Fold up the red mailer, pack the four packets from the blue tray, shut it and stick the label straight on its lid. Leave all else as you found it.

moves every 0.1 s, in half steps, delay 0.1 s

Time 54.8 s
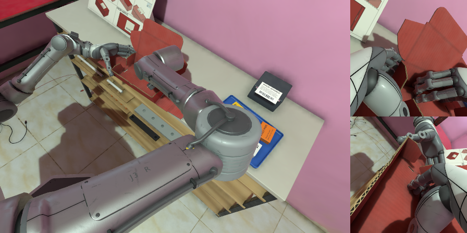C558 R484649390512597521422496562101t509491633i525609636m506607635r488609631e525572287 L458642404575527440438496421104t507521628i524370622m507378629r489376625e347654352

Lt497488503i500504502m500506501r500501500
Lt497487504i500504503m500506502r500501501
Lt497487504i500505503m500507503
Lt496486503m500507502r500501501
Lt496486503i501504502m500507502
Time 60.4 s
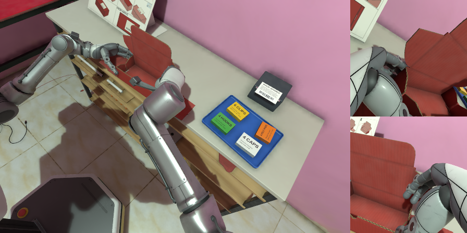C558 R496626366470584545557478579047t513517634i526581636m506581636r489543571e527610241 L459642404575527440438496421097t510504633i526391635m508390635r490388632e348655351

R501500520495520507500t500501500i500500499m500501500r500500501 L494500499500504500500t489466497i500519503
R504498527497516506500t500501500i500501500m500501500r500500501 L492500499500504500500t489466497
R506498529497514504500t500498500i501504500m501505501r500500501 L490500498500504500500t489466497
R510498530497510504500 L490500497502506500500t489466497
R516498529500506502500i500501500m501503500 L490500497502506500500t489466497
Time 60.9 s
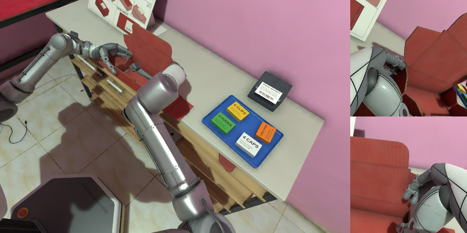C558 R498626372472584547570485569043t514520634i526580635m507580635r489543572e523615249 L457642403573527438436495423097t510503634i527390635m508390635r490388632e347654352

R527500522502504502500m500503500e504490515 L494500497500506500500t489466497
R540500516504502503500 Lt489467497m499523498r500510502
R551500510505500505500m500506501 Lt489467497
R548500505i500503501 Lt489467497i500521503
R532500501504500503500i500505501 Lt489467498i500521504
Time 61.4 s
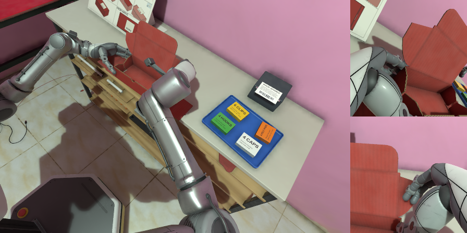C558 R507626377470582550572486567042t514521634i525576635m507581635r489543571e524613251 L457642403573527437436495423097t510502634i526390635m508389634r490387632e346654353

R514500500502500502500i501507501m500500501 Lt489467498
R505500497m500498500 L497500495t489467498
R492498471502502500500i501508501 Lt489466498
R482496431506504499500i501507501m500498499 Lt489466498
R477494399510504500500i500505501 Lt489466497
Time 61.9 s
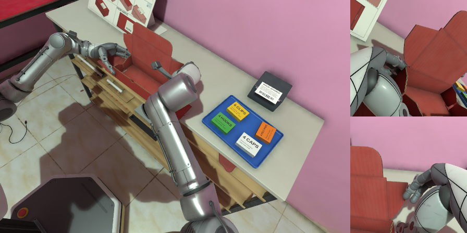C558 R509626373470580552573485566045t514521634i526582635m507582636r489543571e524613248 L456642403573527437435495424097t510504633i527390635m508390634r490388632e346654353

R479496386512504502500i500501500e485520384 Lt489466497
R484508390512506502500i500497499e478520381 Lt489466498
R494520404514504504500i500496499 Lt489466497
R503540415515504506500 Lt489466498
R508558420517504507500 Lt489466498
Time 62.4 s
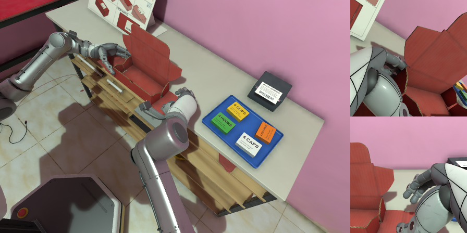C558 R506628347471573562577479561044t514521634i526582635m507581635r489543571e519619219 L456642403572527436434495425097t510504633i527390635m509390634r490388632e346654353

R514576423521502509500 Lt489466498
R519590430523502512500 Lt490466498
R516572448517502509500 Lt490466498
R508534475 Lt490466498
R501508494 Lt490466498
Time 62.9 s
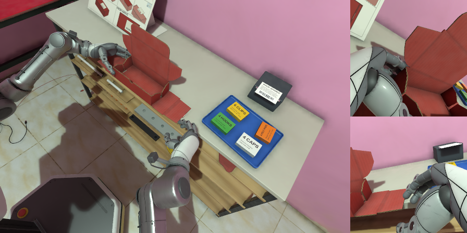C558 R510646330468560573580476555044t514521634i526581635m507581635r489543571e497631193 L456642403572527436434495425097t510504633i527391635m509390634r490388632e346654353

Lt490466498
Lt490466498
Lt490466498
R498498500 Lt490466498
R496498501 Lt490466498
Lt490466498
Lt490466498
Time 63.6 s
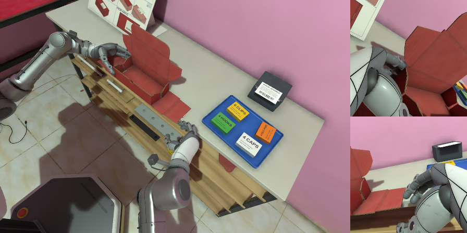C558 R510647330468560574580476555044t514521634i526581635m507581635r489543571e496632193 L456642403572527436434495425097t510504633i527391635m509390634r490388632e346654353

Lt490466498
Lt490466498
Lt490466498
R500498500e479522507 Lt490466498
Re453544513 Lt490466498
Re440554519 Lt491466498
Re436554525 Lt491466498
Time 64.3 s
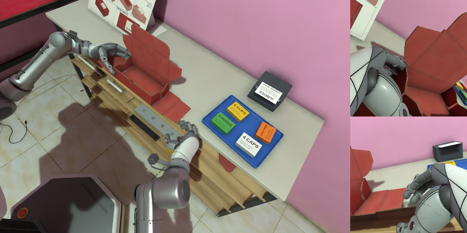C558 R510646331467559574580476555044t514521634i526581635m507581635r489543571e491637194 L456642403571527436434495425097t510504633i527391635m509390634r490388632e346654353

Re430556532 Lt491466498
Re427554539 Lt491466498
Re422554549 Lt491466498
Re418552558 Lt491466498
Re415548568 Lt491466498
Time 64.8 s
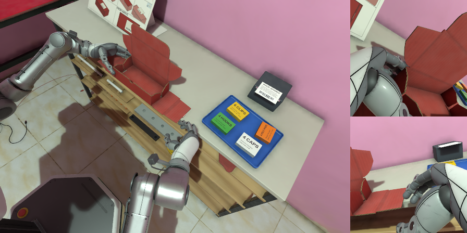C558 R510646331467559574580476555044t514521634i526581635m507581635r489543571e472651203 L456642403571527436434495425097t510504633i527391635m509390634r490388632e346653353

Re415542578 Lt491466498
Re438528561 Lt491466498
R498498500 Lt491466498
Lt491466498
Lt491466498i499519503
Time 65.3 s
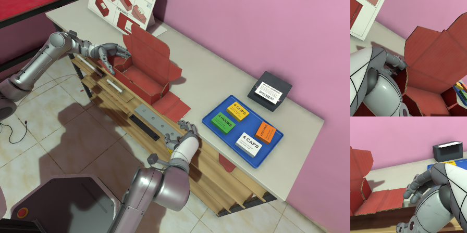C558 R510646331468559574580475555044t514521634i526581635m507581635r489543571e455660217 L456642403571527436434495425097t510504633i527391635m509390634r490388632e346654353

Lt491466498
R500506500500502502500 Lt491466498
R501538504497506510500 Lt491466498
R498566510494510513500e479504507 Lt491466498
R487560520495508509500e488502502 Lt491466498
R473536530497504506500e497500504 Lt491466498
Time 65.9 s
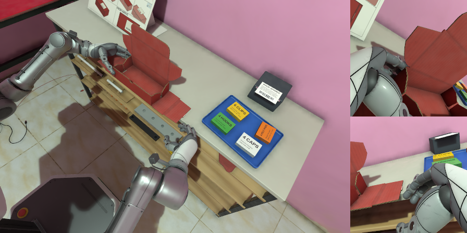C558 R510654332467559573583481552044t514521634i526581635m507581635r489543571e453660218 L456642403571527436434495425097t510504633i527391635m509390634r490388632e346654353

R464506535e498502514 Lt491466498
R460486538e503502519 Lt491466498
R453482541e509502518 Lt491466498
R453484541498498500500e518500517 Lt491466498
R460486534496492499500e526498518 Lt491466498
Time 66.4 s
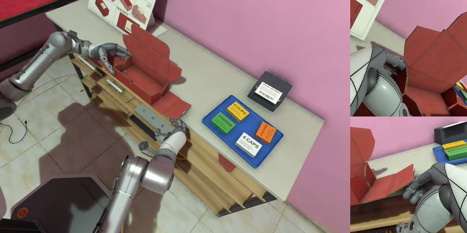C558 R501657342467560573585484551044t514521634i526581635m507581635r489543571e452661221 L456642403571527435434495425097t510504633i527391635m509390634r490388632e346654354

R474482526494484499500 Lt491466498
R491466517488470498500 Lt492466498
R502450510483458495500i500499500 Lt492466498
R511448510481446489500 Lt492466498r499508501
R510454514485440481500i500500501 Lt492466498
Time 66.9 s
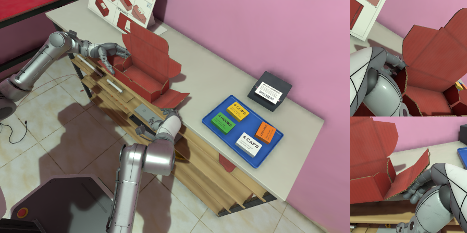C558 R495650348455566559572489568044t514521634i526580635m507581635r489543571e473656224 L456642403572527436434495425098t510504633i527390635m509390634r490388632e346654353

R509464518497440467500i500500501 Lt492466498
R507474519513440453500i500501501 Lt492466498
R505480523524438447500e576436516 Lt492466498
R506482525531438446500e561444522 Lt492466498
R509484524536438449500i501502500e553450526 Lt492466498
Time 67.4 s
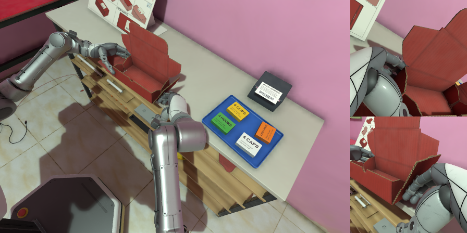C558 R497643352456583535519471594043t514521634i525579636m507581635r489543571e506636227 L456642403572527436434495425097t510504633i527390635m509390634r490388632e346654353

R509484524538436453500i501503499e547450534 Lt492466498m498522499
R511476524536434461500e543450549 Lt492466498
R511466524531436466500i501505500e535456564 Lt492466498
R505458523524444475500 Lt492466498
R494460525517454482500 Lt492466498
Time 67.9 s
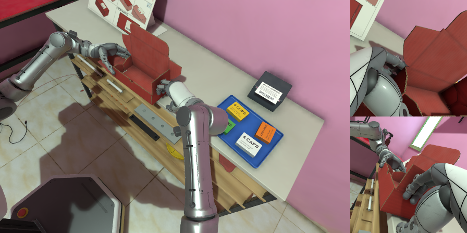C558 R500638359469586541451449571043t514521634i526581635m507580635r489543571e519623238 L456642403571527435434495425097t510504633i527390635m508390634r490388632e346654353

R479476531510470489500 Lt492466498
R467492533505484495500m500502501 Lt492466498
R475500520 Lt492466498
R487502506i501507501 Lt491466498
Ri501508501m500499500 Lt491466498
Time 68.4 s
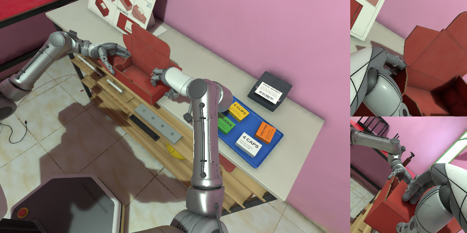C558 R497632366467585541431448551042t514521634i526577635m507581636r489543571e520619251 L456642403571527436434495425097t510504633i527390635m508390634r490388632e346654354

Ri501508501 Lt491466498
Ri500508501 Lt491466498
Ri500508501 Lt491466498
R493508503496502497500 Lt491466498
R480518513491502491500 Lt491466498
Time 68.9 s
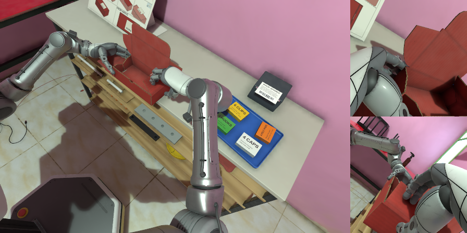C558 R496632366466585541431448551043t514521634i526581635m507580636r489543571e520619251 L456642403571527436434496425097t510504633i527390635m508390634r490388632e346654354

R470526522484502483500i500505501 Lt491466498
R473528520478504474500 Lt491466498
R480528513471506465500i500500501m500501500 Lt491466498
R485526508460506455500i500495500m500502501 Lt491466498
R489522506461508453500m500501501 Lt491466498
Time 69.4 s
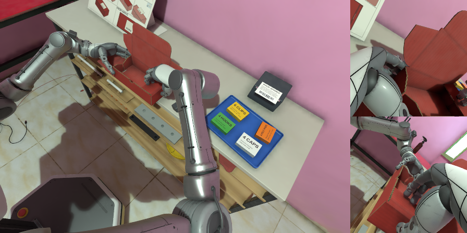C558 R492638370483595527425470559046t514521634i526586636m507580635r489543571e522614259 L456642403571527436434495425098t510504633i527390635m508390634r489388632e346654354

R493514503476506470500i500496499 Lt491466498
Lt491466498
Ri500498499 Lt491466498
Lt491466498
Lt491465498
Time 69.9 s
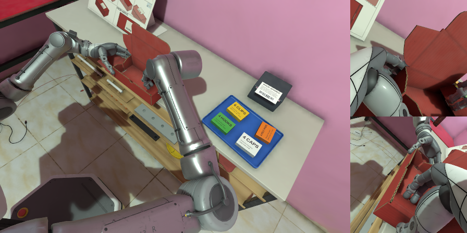C558 R491640371505599510424497565045t514521634i526581635m507582635r489543571e523607267 L456642403571527436434495425098t510504633i527390635m508390634r490388632e346654354

R503504496498500500500t500501500i499500500 Lt491465498
R504506499491500503500t501504500i500501500 Lt491465498
R506508499487500506500 Lt491465498
R508510499487498506500 Lt491465498
R509510497491498505500t500503500 Lt491465498
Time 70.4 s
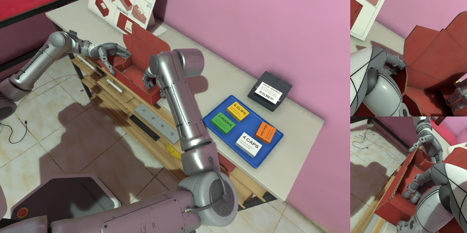C558 R492641371502600504423499564042t514524634i526582635m507582635r489543571e523606269 L456642403571527436434495425099t510505633i527390635m508390634r489388632e346654354

R507510497493500503500 Lt491465498
R505512495t500503500m500499500 Lt491465498
R505512493 Lt491465498
R507514491t500502501 Lt491465498
R507514491t500502500 Lt491465498
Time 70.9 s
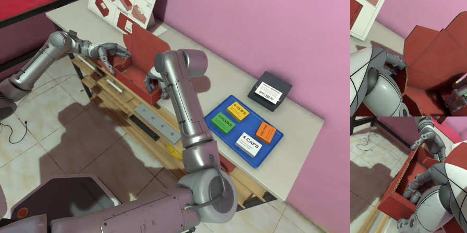C558 R493643370500600500423500564039t515527634i526582635m507582635r489543571e523605270 L456642403571527436434495425099t510505633i527390635m508390634r489388632e346654354

R507514493t500503500 Lt491465498
R505512493t501504500 Lt491465498
R505512493 Lt491465498
Rt500503500 Lt491465498
R505512493t500503500 Lt491465498
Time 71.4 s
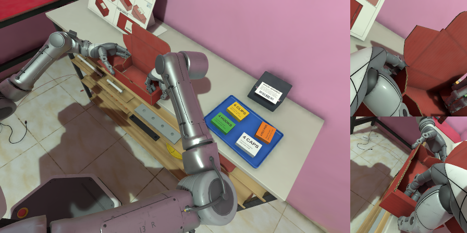C558 R494644369500600501423500564034t515532634i526583635m507582635r489544570e523606269 L456642403571527436434495425099t510505633i527390635m508390634r489388632e346654353

Lt491465498
Rt500502500i500500501 Lt491465498
Rt500503500 Lt491465498
R505510493 Lt491465498
Rt500503500i500500499 Lt491465498
R505508495t500503500 Lt491465498
R505506495m499500500 Lt491465498
R503504494t500503500 Lt491465498
Rt500505498i499496500m500496499 Lt491465498
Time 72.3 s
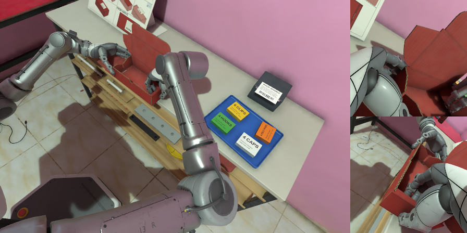C558 R494644369501600500423500564030t516537634i526584635m507583635r489544570e523606269 L456642403571527436434495425099t510505633i527390635m508390634r489388632e346654353

Rt500505498m500495499r500500499 Lt491465498
Rt500505498r500500498 Lt491465498
Rt500504499i500497500 Lt491465498
Rt500504499 Lt492465498
Rt500504499r500500499 Lt493469500i499517503m499517499r500508502
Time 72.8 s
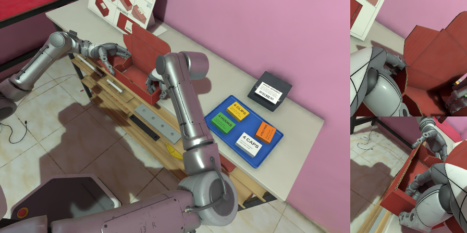C558 R494644369500600500423500564027t517539634i525583635m507582635r489544568e523606269 L456642403571527436434495425099t510505633i527390635m508390634r489388632e346654353

R503504496t500504499 Lt496486501i500508502m500509500r500503501
R501506496t500504499 Lt500501500i500500501m500500501r500499500
R501508496t500504499 Lm500499500
R501508496t500505498i500497499m500496499 Li500501500r500499499
R501508496t500507498 L501500496t500499501i500503501m500499500r500499499
